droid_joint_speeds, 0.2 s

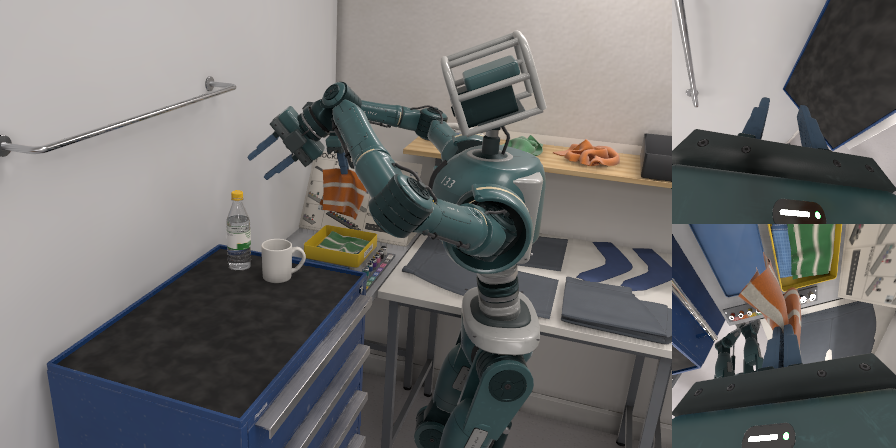R joints 116 75 -105 88 -86 112 27, 394 -498 344, -18 -8 -98, -25 -96 12, 3. L joints 126 49 -85 109 -101 87 150, 509 201 566, 77 0 -64, -64 0 -77, 40. Torso joints 479. Base. Camera 240 1509 973, 8 -92 -37, -100 -10 2

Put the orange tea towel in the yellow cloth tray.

[-0.12, 0.09, -0.03, -0.30, -0.23, -0.11, -0.34, 0.98, 0.00, 0.00, 0.00, 0.00, 0.00, 0.00, 0.00, 0.64, 0.000, 0.000, 0.000, 0.00]
